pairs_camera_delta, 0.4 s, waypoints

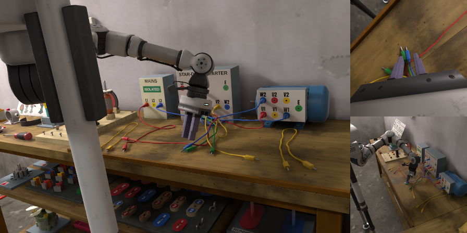R 42 59 905, -19 98 8, -52 -17 84, 26. Base. Camera 343, -11 -96 -26

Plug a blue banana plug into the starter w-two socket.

position x=+0 y=+13 z=+5 rotation rx=+1.8 ry=+0.4 rz=-2.9 grip=-6 | base forward=+0 left=+0 turn_left=+0.0
